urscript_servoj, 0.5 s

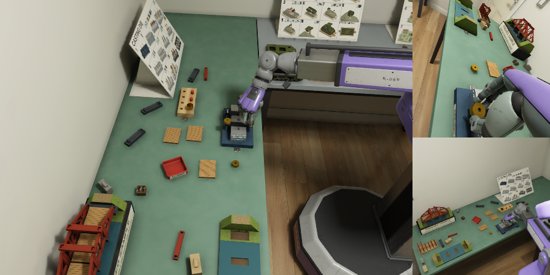R joints 19 78 105 37 -73 -86, 636 -82 78, -1 0 -100, 53 85 -1, 18, tips 15 31 121, 24 63 123, 6 63 122, -8 29 71, -16 30 61. Torso joints 702. Base. Camera 758 806 975, 3 -66 -75, -100 -7 2
servoj([0.3281, 1.3616, 0.105, 0.6539, -1.2732, -1.5038])
rq_move(207)
set_thumb([0.015, 0.031, 0.121])
set_index([0.024, 0.063, 0.123])
set_middle([0.006, 0.063, 0.122])
set_ring([-0.008, 0.029, 0.071])
set_little([-0.016, 0.030, 0.061])
set_torso([0.702])
set_base([0.000, 0.000, 0.0000])

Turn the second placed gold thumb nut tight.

servoj([0.1809, 1.3241, 0.016, 0.0873, -0.6907, -0.1527])
rq_move(249)
set_thumb([0.018, 0.048, 0.115])
set_index([0.022, 0.053, 0.120])
set_middle([0.005, 0.057, 0.119])
set_ring([-0.008, 0.028, 0.066])
set_little([-0.016, 0.031, 0.058])
set_base([0.000, 0.000, -0.0002])
